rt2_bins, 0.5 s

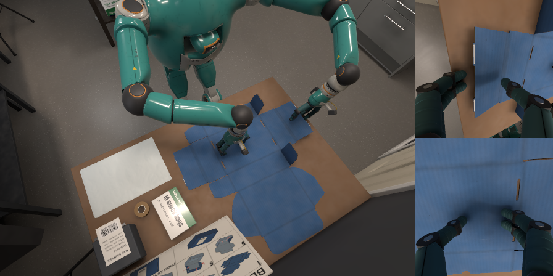R 551 -60 19, 2 -1 -100, 0 -100 1, 60, tips 0 -39 146, 12 38 146, -12 38 146. L 549 258 31, 0 -38 -92, -1 -92 38, 61, tips 0 39 146, 12 -39 146, -12 -39 146. Base. Camera 783 -288 808, -36 18 -92, 42 91 1

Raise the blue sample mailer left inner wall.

0 128 128 128 128 128 128 134 128 128 128 128 128 128 128 128 128 128 123 136 68 128 126 132 128 128 128 128 129 128 128 130 128 128 128 128
